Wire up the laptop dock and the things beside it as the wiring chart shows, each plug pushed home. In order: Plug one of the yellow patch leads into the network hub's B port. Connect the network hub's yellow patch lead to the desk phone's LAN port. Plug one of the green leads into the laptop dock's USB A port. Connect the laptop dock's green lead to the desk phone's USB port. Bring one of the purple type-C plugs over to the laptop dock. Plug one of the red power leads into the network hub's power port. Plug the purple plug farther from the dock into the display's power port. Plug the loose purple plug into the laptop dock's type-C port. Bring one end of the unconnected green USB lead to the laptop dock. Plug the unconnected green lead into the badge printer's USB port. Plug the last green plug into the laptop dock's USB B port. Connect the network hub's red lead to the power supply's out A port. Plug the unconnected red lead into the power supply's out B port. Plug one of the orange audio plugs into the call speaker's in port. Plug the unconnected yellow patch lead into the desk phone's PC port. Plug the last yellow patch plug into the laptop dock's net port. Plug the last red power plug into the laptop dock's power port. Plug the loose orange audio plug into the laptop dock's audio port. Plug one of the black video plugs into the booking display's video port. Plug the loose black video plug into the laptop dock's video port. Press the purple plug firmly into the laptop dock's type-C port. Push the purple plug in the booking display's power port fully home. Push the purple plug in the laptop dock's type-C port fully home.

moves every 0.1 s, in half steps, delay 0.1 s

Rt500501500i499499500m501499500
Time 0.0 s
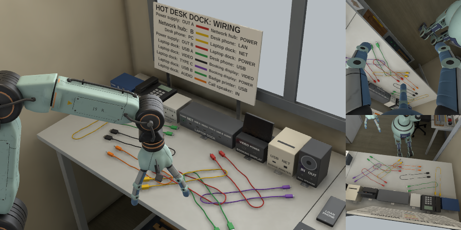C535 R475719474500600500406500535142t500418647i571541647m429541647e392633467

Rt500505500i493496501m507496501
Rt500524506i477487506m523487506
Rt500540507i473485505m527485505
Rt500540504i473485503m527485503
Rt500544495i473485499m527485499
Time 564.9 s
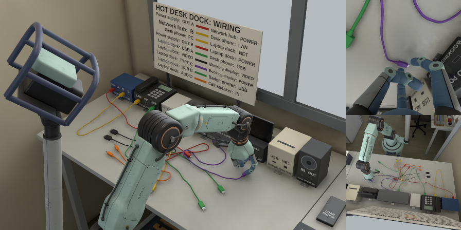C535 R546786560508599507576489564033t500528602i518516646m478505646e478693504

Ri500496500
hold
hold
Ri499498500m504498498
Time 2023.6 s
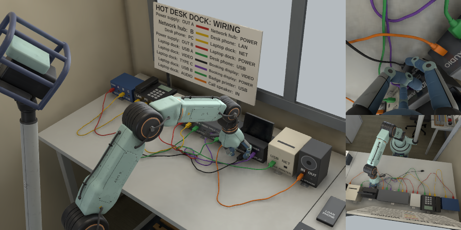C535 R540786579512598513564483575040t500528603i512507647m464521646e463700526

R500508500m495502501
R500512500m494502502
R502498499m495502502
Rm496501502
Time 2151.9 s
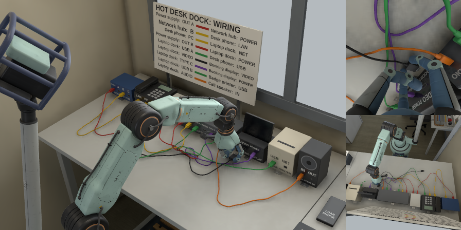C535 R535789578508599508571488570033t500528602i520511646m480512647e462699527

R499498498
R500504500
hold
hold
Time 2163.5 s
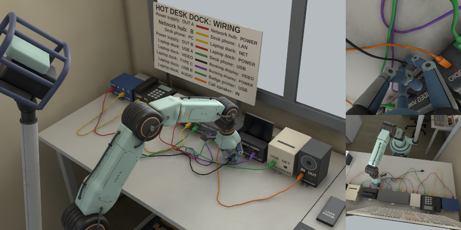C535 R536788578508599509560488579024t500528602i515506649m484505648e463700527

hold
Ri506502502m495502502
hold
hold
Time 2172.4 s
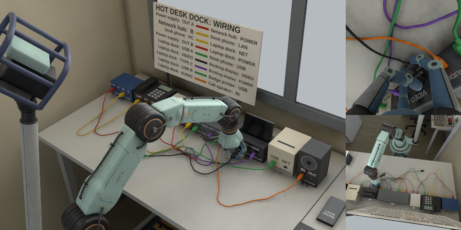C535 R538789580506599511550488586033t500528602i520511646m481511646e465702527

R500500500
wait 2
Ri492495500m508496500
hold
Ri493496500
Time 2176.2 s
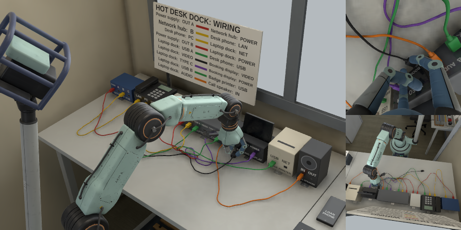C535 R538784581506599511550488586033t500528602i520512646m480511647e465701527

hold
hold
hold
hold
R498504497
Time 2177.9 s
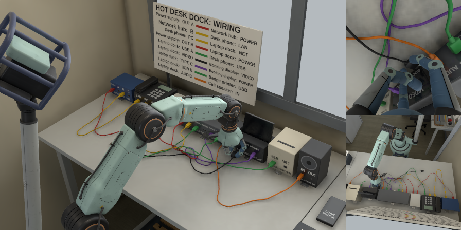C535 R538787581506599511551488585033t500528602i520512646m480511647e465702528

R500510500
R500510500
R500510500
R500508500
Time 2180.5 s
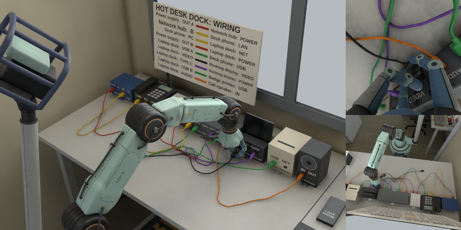C535 R538789581506599511551488585033t500528602i520511646m480512647e465702528

hold
R500498500
R497496499
R497498499
R500504500
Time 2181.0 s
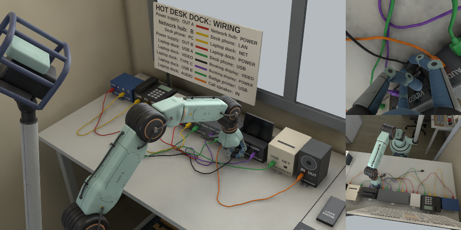C535 R538788581506599511551488585033t500528602i520511646m480512647e465702528

hold
hold
hold
hold
hold
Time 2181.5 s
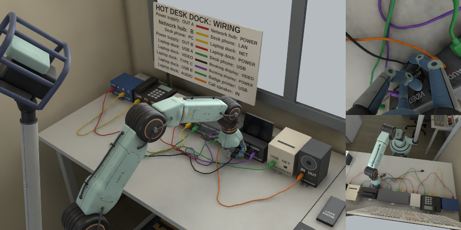C535 R538789581506599511551488585033t500528602i520511646m480512647e465702528

R502498499500496500500
R502496499500490500500
R502498499
R501502502
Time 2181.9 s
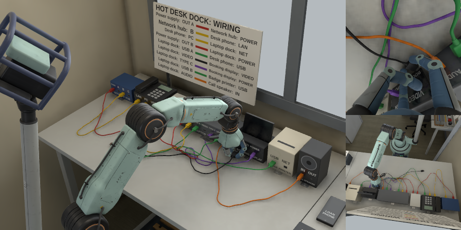C535 R538788581506599511547488587033t500528602i520511646m480512647e465702528

R501504502
R500502500
hold
hold
hold
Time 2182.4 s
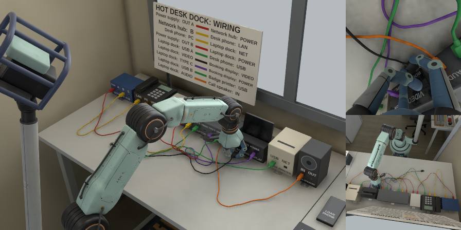C535 R538789581506599511547488587033t500528602i520511646m480512647e465703528

hold
Ri492496500m508495500
hold
Ri493496500
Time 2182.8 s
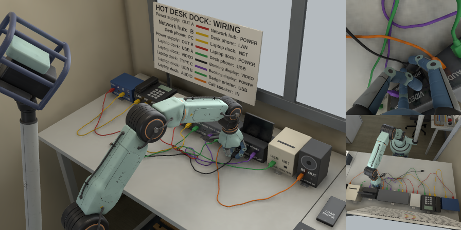C535 R538789581506599511547488587029t500528602i517510647m483510647e465703528

Ri490495499m510495498
Ri486494497m514494496
Ri482494494m518494493
Ri479494491m522495490
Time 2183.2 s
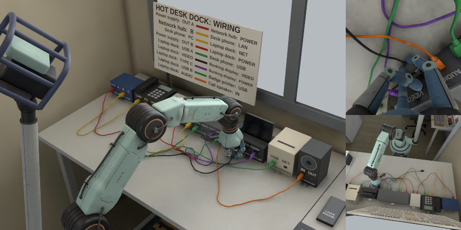C535 R538788581506599511547487587026t500528602i516507649m484506649e465702528

Ri477495489m524496488
Ri478498489m525498488
hold
hold
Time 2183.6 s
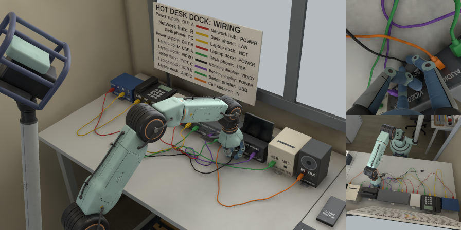C535 R538788581506599511547487587025t500528602i515506649m484506649e465702528

R495496496498502501500
R491488492499506503500
R490482487499508503500
R495482484498510504500
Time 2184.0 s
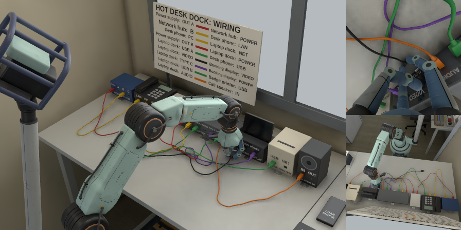C535 R537787580505599511550488586025t500528602i516507649m485506649e465701527

R506482483498510504500
R518484483498510504500
R519488482498512504500
R519488484499510503500
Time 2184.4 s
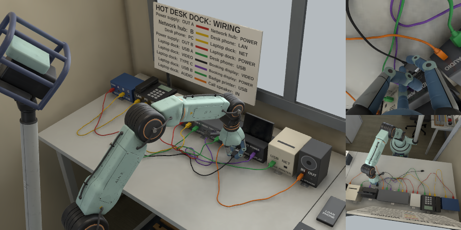C535 R539783576503600509557491582025t500528602i516507649m485506649e465701526

R517492497499508503500
R512498509499508503500
R508500509
R502500503
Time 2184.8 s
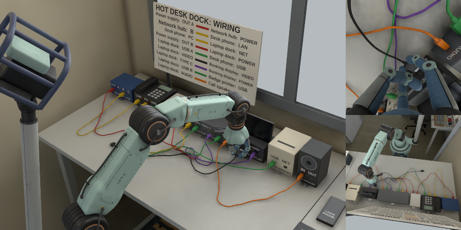C535 R542782576502600508562493578025t500528602i516507649m485506649e468704526

hold
hold
hold
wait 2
R504498502
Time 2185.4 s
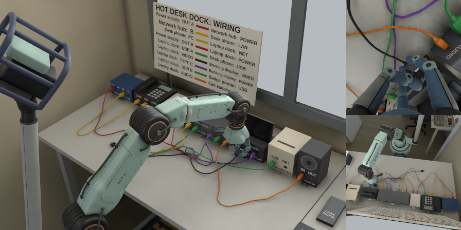C535 R542782576502600508562493578025t500528602i516507649m485506649e468704527

R505496504498502501500
R505498504
hold
R500500500
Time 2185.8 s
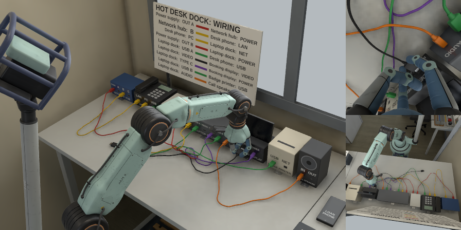C535 R543781577501600507563494578025t500528602i516507649m485506649e469705527

hold
hold
R501500502502500499500
hold
R503500501
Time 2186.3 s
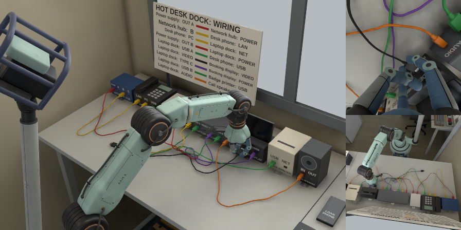C535 R543781577502600508563493578025t500528602i516507649m485506649e469705527

R504500502
R502500503
R502500503
hold
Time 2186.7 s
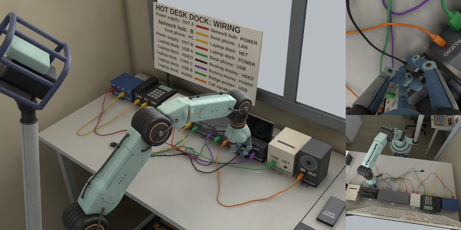C535 R544781577502600508563493578025t500528602i516507649m485506649e469706528

hold
hold
R501500502
hold
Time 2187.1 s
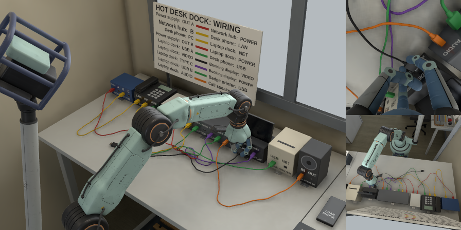C535 R544781578502600508563493578025t500528602i516507649m485506649e470706528

hold
R501498502
hold
hold
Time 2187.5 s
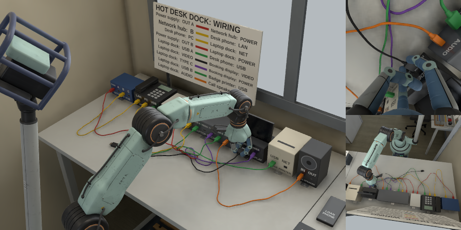C535 R544781578502600508563493578025t500528602i516506649m485506649e470706528

R501500502
R504500502
R505500504
R503500505
R504500507
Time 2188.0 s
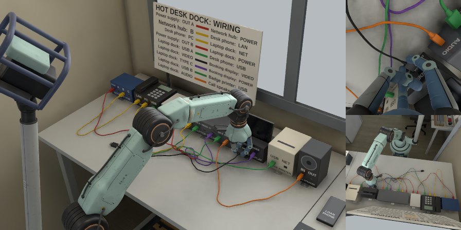C535 R544781578502600508563493578025t500528602i516506649m485506648e470707528

hold
hold
hold
hold
R504502507
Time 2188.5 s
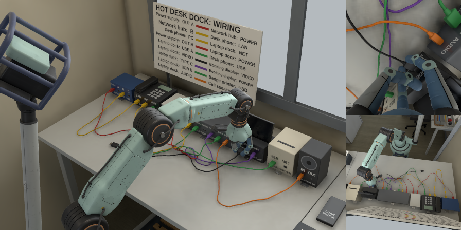C535 R545781579502600508563493578024t500528602i516504648m485504648e471708529

R505502509
hold
hold
hold
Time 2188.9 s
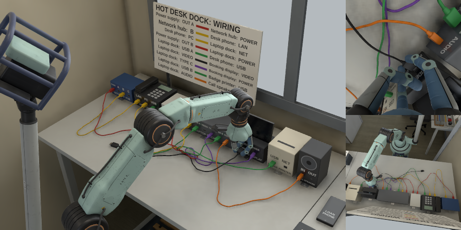C535 R545781579502600508563493578024t500528602i517503648m486502647e471708529

hold
R503502505
R503502505501500497500
R503502505502500496500
R502502503506500494500
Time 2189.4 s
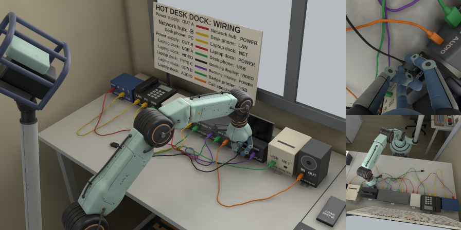C535 R545781579503600508563492578024t500528602i517503648m486502647e471708529

hold
R503500505502500499500
R504500507496500505500
R504498507491500508500
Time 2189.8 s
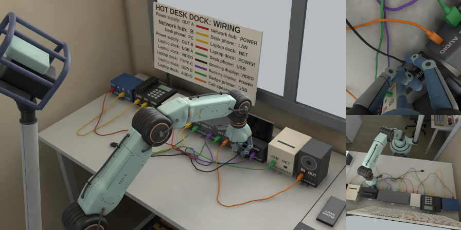C535 R545781579504599510563490577024t500528602i517503648m486502647e470706528

R503498505492500507500
hold
R502504503506500494500
R501506502511500491500
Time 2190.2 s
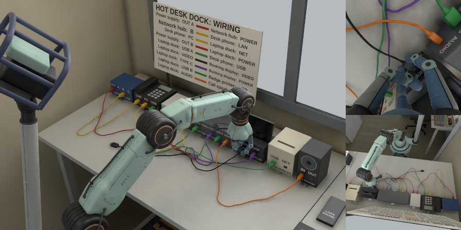C535 R545781579500600506563495578024t500528602i517503648m486502647e472711530

R501502502508500493500
hold
R504500502498496501500
R505498501496492505500
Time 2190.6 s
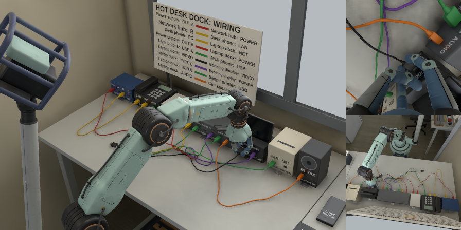C535 R545781579504599510562490577024t500528602i517503648m486502647e470706528

hold
hold
R499500505500506500500
R498502508500514500500
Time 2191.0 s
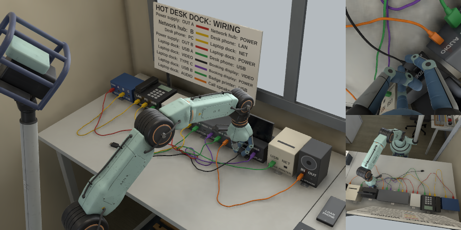C535 R546781579502600508561493579024t500528602i517503648m486502647e471709529

hold
hold
R504500502497498502500
R504498502495494503500
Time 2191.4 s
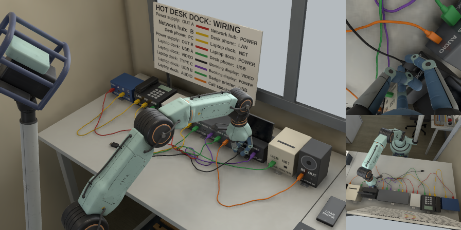C535 R545781580502600507565493576024t500528602i517503648m486502647e471708529

R504500502497494502500
hold
R502502503505498497500
R501504502508498493500
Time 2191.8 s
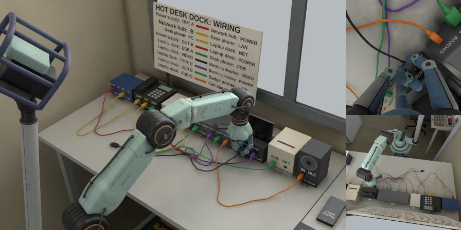C535 R545781579500600505563496578024t500528602i517503648m486502647e472710530

R501502502504500495500
R502500503500504500500
hold
R502500503500498500500
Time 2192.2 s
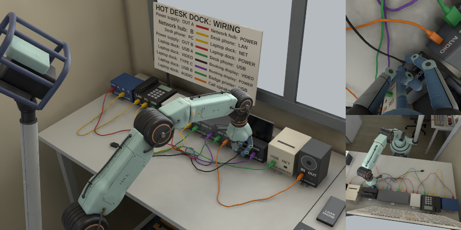C535 R545781579502600508563493577023t500528602i517503648m486502647e471708529

hold
R502502503
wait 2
R503502505
R506502506
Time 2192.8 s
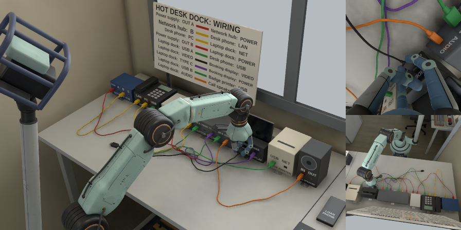C535 R545781579502600508562493578023t500528602i517503648m486502647e471708529

R506502506503500498500
R503502505507500496500
hold
hold
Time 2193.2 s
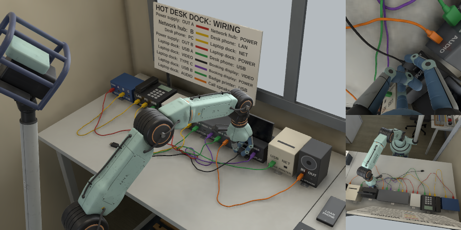C535 R546781580503599510562490578023t500528602i517502648m486501647e471707528

R506500506495500503500
R506496506491500508500
R504500507492500507500
R503502505498500501500
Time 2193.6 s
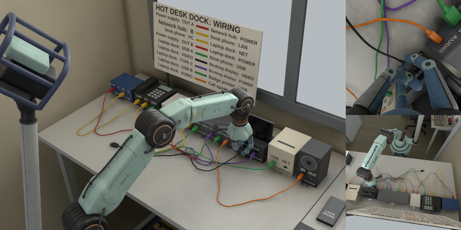C535 R546781580501600506563495578023t500528602i517501648m486501647e472710530

R503504505506500494500
R502504503511500491500
R502504503509500492500
hold
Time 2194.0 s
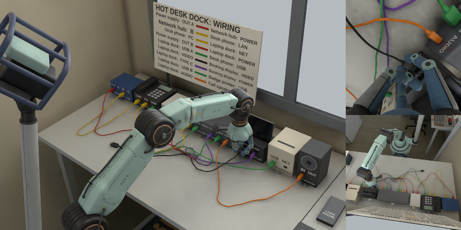C535 R546781580503600509563491578023t500528602i517501648m486501647e471708529

R505500504498496501500
R505498504495494503500
R505500504495494503500
R503500505498498501500
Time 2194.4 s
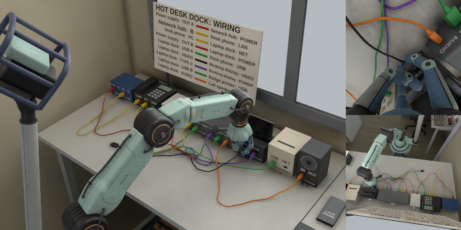C535 R546781580503600509561492579023t500528602i517501648m486501647e471708529

R501500506500508500500
R500500507502514499500
R500500507502510499500
R501500506500502500500
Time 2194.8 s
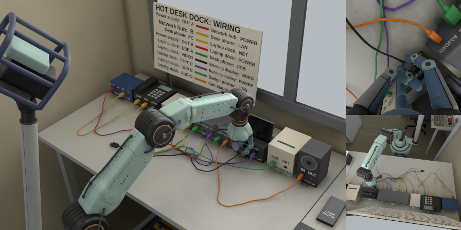C535 R546781580502600507564493576023t500528602i517501648m486501647e471709529

R505500504497496502500
R505500504496494505500
R504500502
R504502502500498500500
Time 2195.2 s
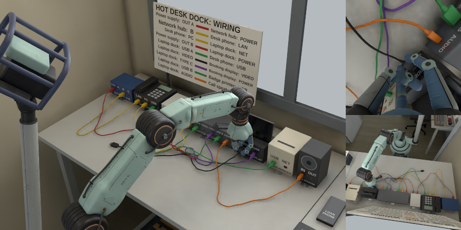C535 R546781580500600506563496577023t500528602i517502648m486501647e473711530

R502502503504496495500
R502504503508496493500
R502502503505502497500
R503500505500506500500
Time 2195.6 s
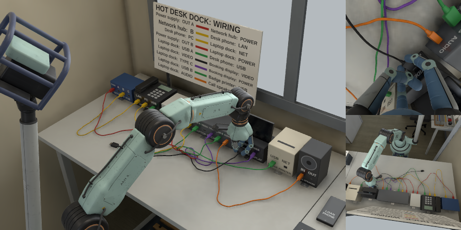C535 R546781580502600508562492578023t500528602i517502648m486501647e472709529

hold
R503500505500498500500
hold
hold
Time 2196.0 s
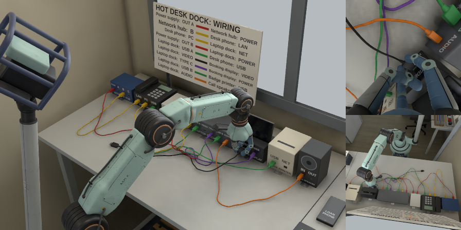C535 R546781580502600508563493577023t500528602i517501648m486501647e472709529

hold
hold
R504502507
R507502508
R506502506504500495500
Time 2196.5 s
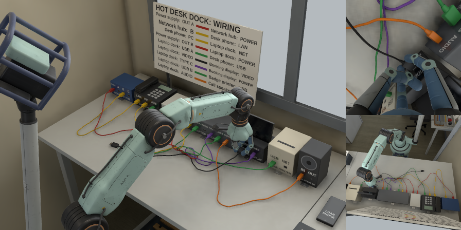C535 R546781580502600507563493578023t500528602i517501648m486501647e472709529

R503502505506500494500
hold
hold
R506500506496500505500
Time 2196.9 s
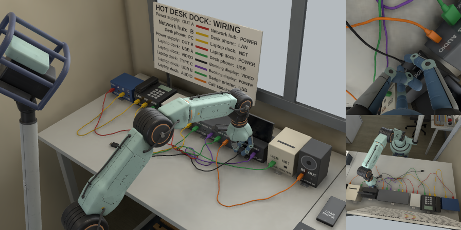C535 R546781580504599510563490577023t500528602i517500647m486500647e471708529

R507498508491500508500
hold
hold
R502504503505500497500
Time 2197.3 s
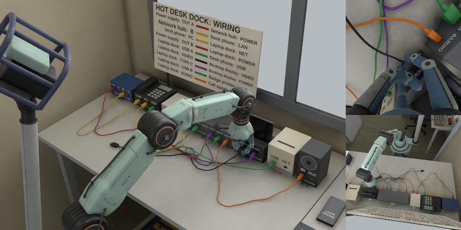C535 R546781580500600505563496578023t500528602i517500647m486500647e473712531

R501506502511500491500
hold
hold
R505502504498496501500
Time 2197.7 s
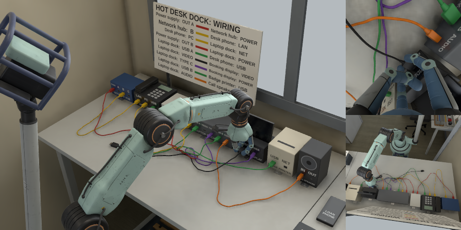C535 R546781580504599510563490577023t500528602i517501647m486501647e471708529

R504500502495492503500
R504500502
hold
R500500504500508500500
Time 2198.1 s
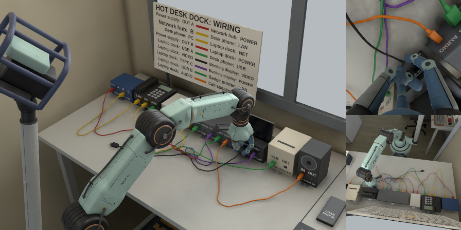C535 R547781580502600508560493580023t500528602i517501647m486501647e472710530

R500502507500514500500
R500502507
hold
R504500502499498503500
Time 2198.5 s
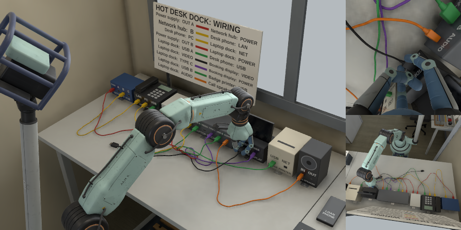C535 R546781580502600507565493576023t500528602i517501647m486501647e472710530

R504500502496494505500
R504500502
hold
R502502503504498495500
